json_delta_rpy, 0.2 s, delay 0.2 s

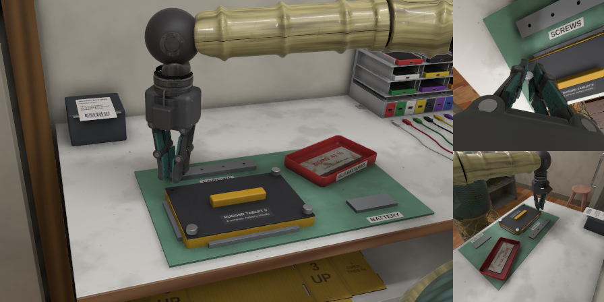R 701 107 75, -1 0 -100, -61 -79 0, 13. Camera -31 285 513, 82 -31 -47, -33 -94 5

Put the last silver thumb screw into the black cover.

{"arm": {"position": {"x": -0.3, "y": -0.3, "z": -0.9}, "rotation": {"roll": 0.0, "pitch": 0.0, "yaw": 22.5}, "grip": 0.06}}
